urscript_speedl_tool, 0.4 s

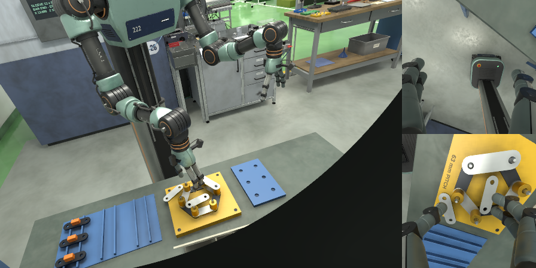R -123 587 563, 0 100 0, 68 0 -73, 67, tips 0 -42 145, 12 42 147, -12 42 147. L 241 471 917, 0 100 0, -67 0 -74, 126, tips 0 75 145, 12 -74 147, -12 -74 147. Base. Camera 680, -8 58 81, 99 14 0

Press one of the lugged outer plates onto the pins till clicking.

speedl(in_tool([-0.234, -0.139, 0.016, -0.01, 0.00, 0.32]), a=5) # right
rq_move(174) # right
set_thumb([0.000, 0.027, 0.000]) # right
set_index([0.000, -0.026, 0.000]) # right
set_middle([0.000, -0.032, 0.000]) # right
speedl(in_tool([-0.001, 0.001, -0.001, 0.00, 0.00, 0.00]), a=5) # left
rq_move(0) # left
set_thumb([0.000, 0.000, 0.000]) # left
set_index([0.000, 0.000, 0.000]) # left
set_middle([0.000, 0.000, 0.000]) # left
set_base([0.000, 0.000, 0.000])
